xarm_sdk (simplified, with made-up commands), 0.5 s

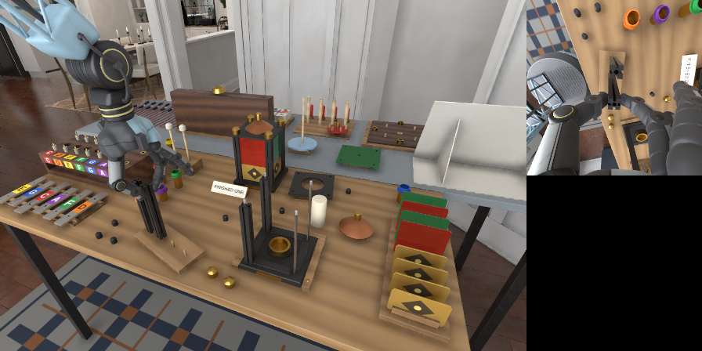R 555 64 178, 5 -2 -100, 92 -39 6, 14, tips 0 -20 175, 30 104 172, 0 16 177, -30 103 172. Base. Camera 99 -362 541, 81 25 -53, 27 -96 -4
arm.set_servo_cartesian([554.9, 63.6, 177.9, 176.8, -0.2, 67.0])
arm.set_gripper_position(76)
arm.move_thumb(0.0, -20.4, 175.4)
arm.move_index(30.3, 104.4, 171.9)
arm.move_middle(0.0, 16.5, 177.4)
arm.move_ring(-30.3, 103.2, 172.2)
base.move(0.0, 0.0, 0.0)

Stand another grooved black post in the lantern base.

arm.set_servo_cartesian([550.1, 15.8, 295.6, 176.6, -0.4, 69.7])
arm.set_gripper_position(1)
arm.move_thumb(0.0, -4.4, 169.4)
arm.move_index(30.3, 98.4, 175.0)
arm.move_middle(0.0, -6.5, 167.4)
arm.move_ring(-30.3, 94.6, 176.5)
base.move(-0.2, 0.0, 0.0)
